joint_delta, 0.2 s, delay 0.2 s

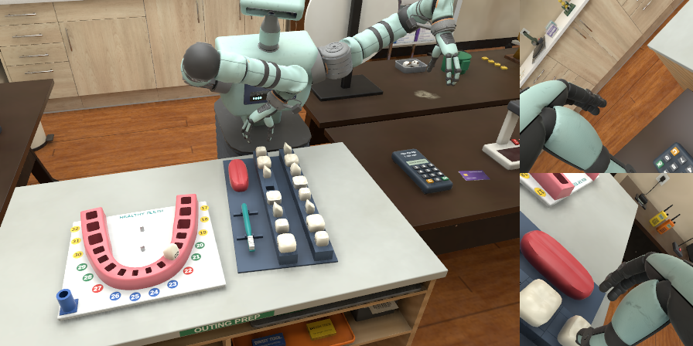R joints 127 38 -91 127 -103 127 -19, 322 -91 104, 2 -1 -100, -12 -99 1, 45, tips 13 10 104, 18 68 105, 3 68 105. L joints 98 124 -53 116 136 -92 51, 417 415 292, 0 0 -100, -100 0 0, 81, tips 13 10 103, 18 -89 104, 3 -90 105. Torso joints 148. Base. Camera 1347 -363 733, -79 21 -58, 26 97 0

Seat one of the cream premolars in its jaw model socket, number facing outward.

R480474512501504488530501t500500500i500500500m500500500 L500500500500500501500500
